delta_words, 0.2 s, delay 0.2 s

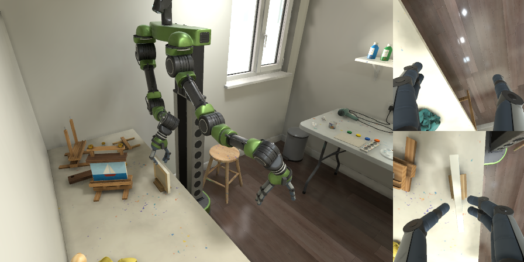R -189 780 1101, 0 100 0, 83 0 56, 33, tips 0 -26 146, 12 25 146, -12 24 147. L 337 710 743, 2 100 -3, 100 -2 10, 126, tips 0 75 145, 12 -74 147, -12 -74 147. Base. Camera 955, 1 47 88, 100 -1 0

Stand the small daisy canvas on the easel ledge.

R down 26 near 1 close 6t500502500i500499501m500499501 L right 0 B500500500
